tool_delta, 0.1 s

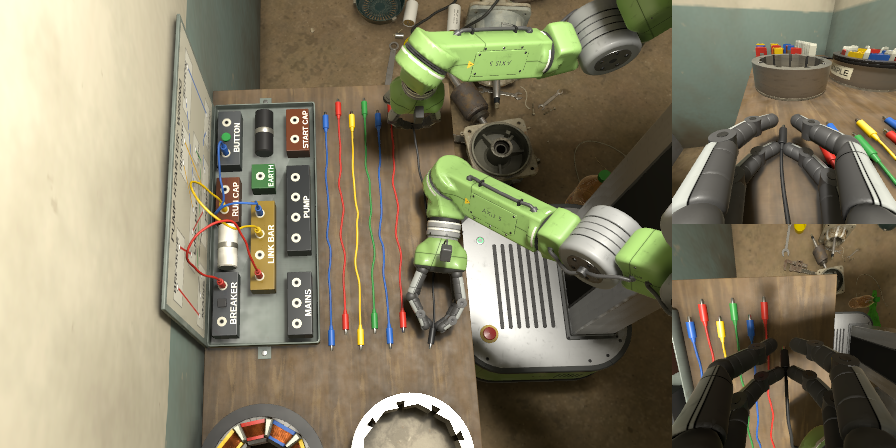R 118 1192 634, -1 99 14, 100 0 2, 13, tips 18 -14 147, 18 14 147, -18 11 147, -18 -7 146. L 148 1248 254, -13 28 -95, -99 1 13, 13, tips 18 14 147, 18 -14 147, -18 -11 147, -18 7 145. Base. Camera 1274, -2 94 33, 100 2 0

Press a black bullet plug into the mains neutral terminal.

R500500500500500500501t500500500i500500500m496492497r499508497 L499500501500499500501t500500500i500500500m495506498r499494498 B500500500
